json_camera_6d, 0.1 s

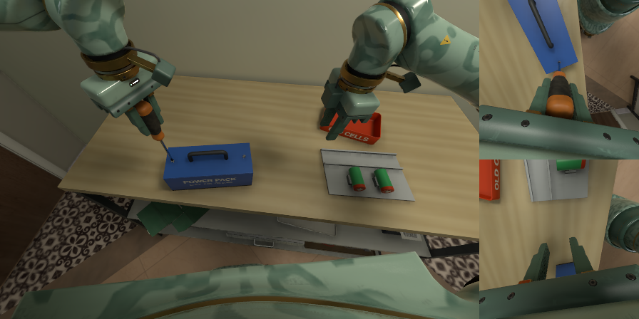R 212 -74 439, 0 54 84, 8 84 -54, 34. L -186 -75 387, 0 53 85, -53 71 -45, 28. Base. Camera 521, 0 -54 -84
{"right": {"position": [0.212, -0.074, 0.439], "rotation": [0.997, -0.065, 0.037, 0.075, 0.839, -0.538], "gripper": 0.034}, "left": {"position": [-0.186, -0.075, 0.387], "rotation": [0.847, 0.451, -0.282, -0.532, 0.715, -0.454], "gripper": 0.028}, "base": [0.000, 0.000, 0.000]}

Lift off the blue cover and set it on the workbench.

{"right": {"position": [0.212, -0.074, 0.440], "rotation": [0.997, -0.065, 0.037, 0.075, 0.839, -0.539], "gripper": 0.034}, "left": {"position": [-0.187, -0.071, 0.391], "rotation": [0.999, 0.042, -0.020, -0.046, 0.842, -0.537], "gripper": 0.000}, "base": [0.000, 0.000, 0.000]}
